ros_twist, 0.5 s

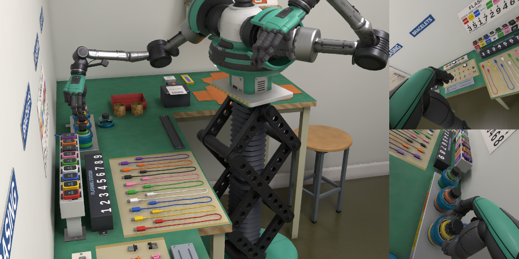R 526 -352 906, -1 -1 -100, 55 83 -1, 53, tips 15 13 124, 24 81 126, 6 81 125, -10 40 65, -21 39 59. L 237 476 1279, 0 0 -100, -100 0 0, 96, tips 15 12 123, 21 -106 124, 4 -106 125, -13 -107 122, -28 -104 102. Base. Camera 1032 1516 1634, -44 -81 -39, -88 48 0

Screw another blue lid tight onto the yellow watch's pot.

right_twist: {linear: {x: 0.002, y: 0.001, z: -0.002}, angular: {x: -0.02, y: 0.00, z: -2.01}}
right_gripper: {position: 0.036}
right_thumb: {thumb_x: 0.003, thumb_y: 0.030, thumb_z: -0.010}
right_index: {index_x: -0.003, index_y: -0.018, index_z: -0.005}
right_middle: {middle_x: 0.000, middle_y: -0.019, middle_z: -0.006}
right_ring: {ring_x: 0.000, ring_y: 0.000, ring_z: -0.008}
right_little: {little_x: 0.000, little_y: 0.000, little_z: -0.005}
left_twist: {linear: {x: 0.000, y: 0.000, z: 0.000}, angular: {x: 0.00, y: 0.00, z: 0.00}}
left_gripper: {position: 0.096}
left_thumb: {thumb_x: 0.000, thumb_y: 0.000, thumb_z: 0.000}
left_index: {index_x: 0.000, index_y: 0.000, index_z: 0.000}
left_middle: {middle_x: 0.000, middle_y: 0.000, middle_z: 0.000}
left_ring: {ring_x: 0.000, ring_y: 0.000, ring_z: 0.000}
left_little: {little_x: 0.000, little_y: 0.000, little_z: 0.000}
cmd_vel: {linear: {x: 0.000, y: 0.000}, angular: {z: 0.000}}
